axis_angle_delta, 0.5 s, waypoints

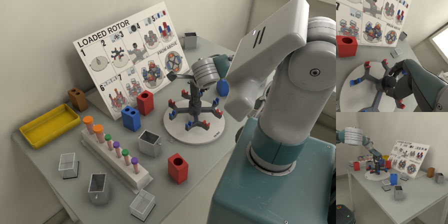R 346 -392 907, -1 0 -100, 46 -89 0, 34, tips 15 21 125, 23 71 125, 5 70 125, -10 42 56, -22 42 51. Base. Camera 74 310 1583, 34 -62 -71, -88 -47 -1

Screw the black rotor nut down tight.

position: -0.2 0.2 0.0; rotation: 0.01 0.00 1.00 54.6; gripper: 4.7; thumb: 0.0 -0.6 -0.1; index: 0.0 0.6 0.0; middle: 0.1 0.8 0.1; ring: 0.0 -0.2 0.8; little: 0.1 -0.2 0.6
base: 0.0 0.0 0.0
